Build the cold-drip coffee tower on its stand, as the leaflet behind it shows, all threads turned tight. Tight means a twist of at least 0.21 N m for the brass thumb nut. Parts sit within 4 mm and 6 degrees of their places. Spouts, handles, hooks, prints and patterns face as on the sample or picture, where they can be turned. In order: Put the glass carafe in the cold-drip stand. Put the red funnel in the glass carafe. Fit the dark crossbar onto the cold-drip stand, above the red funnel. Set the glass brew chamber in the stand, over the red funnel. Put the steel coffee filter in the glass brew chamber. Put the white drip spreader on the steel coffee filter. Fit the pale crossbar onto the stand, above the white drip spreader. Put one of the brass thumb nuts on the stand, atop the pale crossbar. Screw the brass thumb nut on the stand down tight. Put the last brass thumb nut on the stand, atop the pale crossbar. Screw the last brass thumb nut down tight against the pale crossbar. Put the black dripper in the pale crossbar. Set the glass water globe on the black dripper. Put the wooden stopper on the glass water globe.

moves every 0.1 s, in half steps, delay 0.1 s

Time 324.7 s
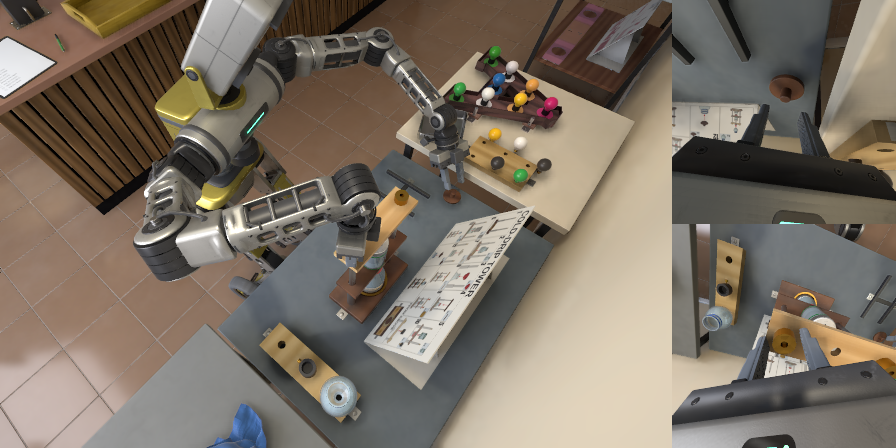C561 R505668328500600500516500599044e436625311 L588738417529582450587500550041e527674497

R490468498
R470458495498498498500
R445472487499498496505
R421500477499498492500e414512466
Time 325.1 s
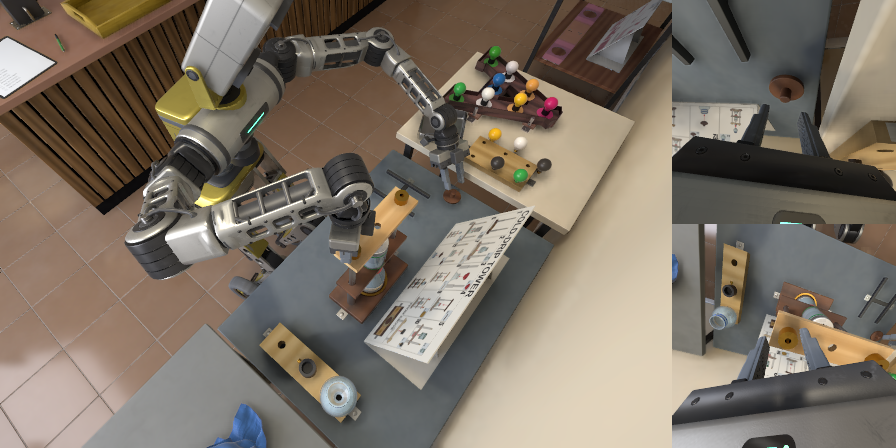C561 R499661327502600499515500599049e430623310 L588738417529582450587500550041e527674497

R417532465499498492503e401532458
R428556454500496490500e407550459
R448572445500496490503
R463578438498496489500
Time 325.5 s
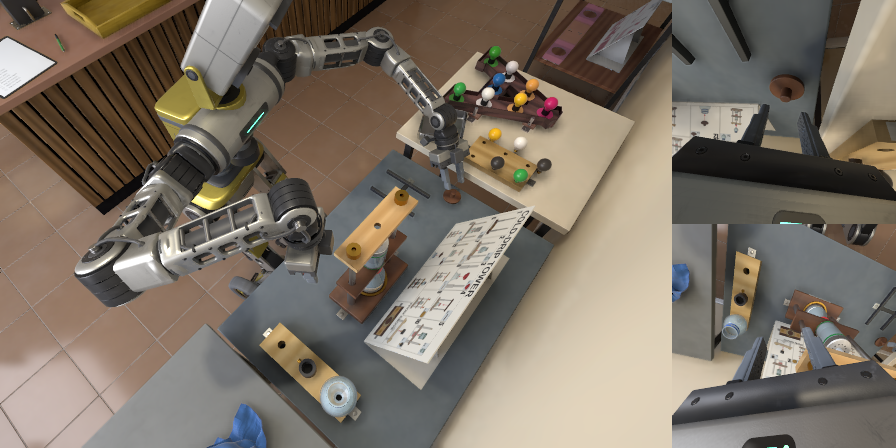C561 R484671318510600499513500599055e410633301 L588738417528582450587500550041e527674497

R476582435498496488503
R482586436498496488500
R486586437498496488503
R487586439498496488500
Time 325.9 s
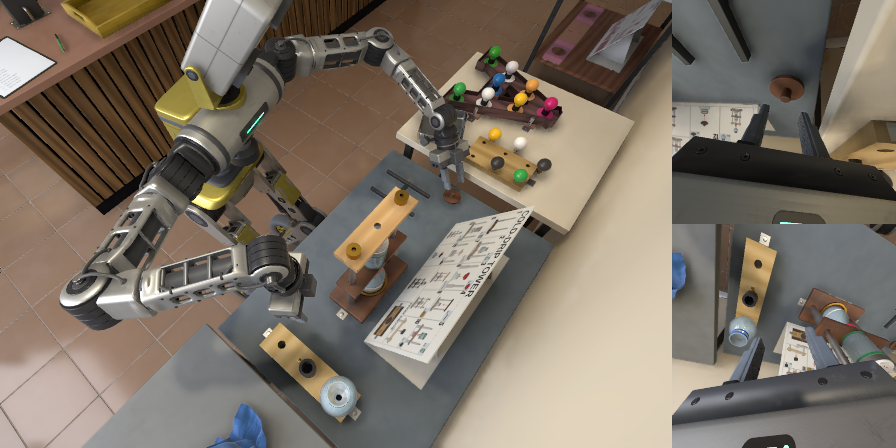C561 R480687306518598498511500599061e401644298 L588738417529582450587500550041e527674497

R487588443498496486500
R486590445498496486500
R488592447499494484500
R490594450499494482500
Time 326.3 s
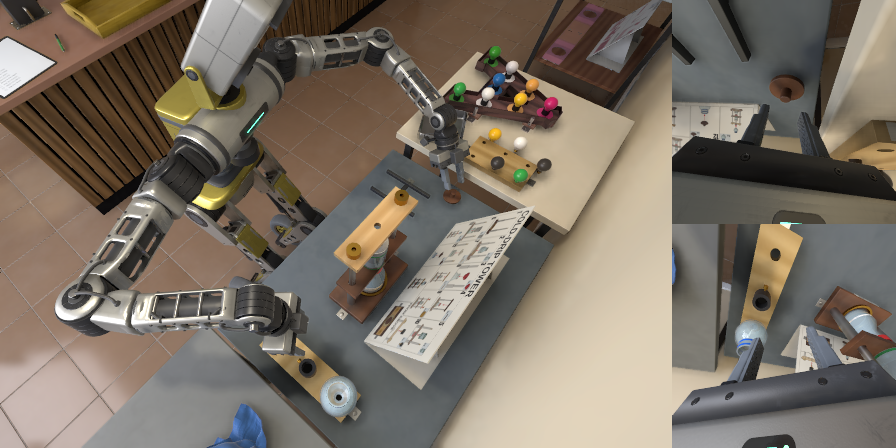C561 R477709292530596498506500600061e389657298 L588738417529582450587500550041e527674497

R491590456499494482503
R494584463499496484500
R498568473498498488500
R500546486499498492500
